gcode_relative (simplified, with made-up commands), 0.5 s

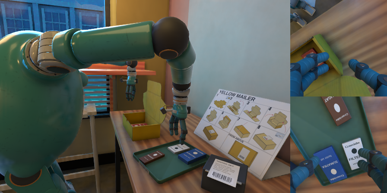R 458 -336 96, 0 0 -100, 40 91 0, 67, tips 0 -43 145, 12 42 147, -12 42 147. L 503 141 171, 0 1 -100, 78 63 1, 34, tips 0 26 145, 12 -25 146, -12 -25 146. Base. Camera -39 -792 401, 56 80 -20, 82 -57 3

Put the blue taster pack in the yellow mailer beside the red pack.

T1 G91 G1 X39.3 Y-42.7 Z-17.7 A-0.1 B0.1 C19.7 S67.4
T2 G91 G1 X0.0 Y0.0 Z0.0 A0.0 B0.0 C0.0 S34.0
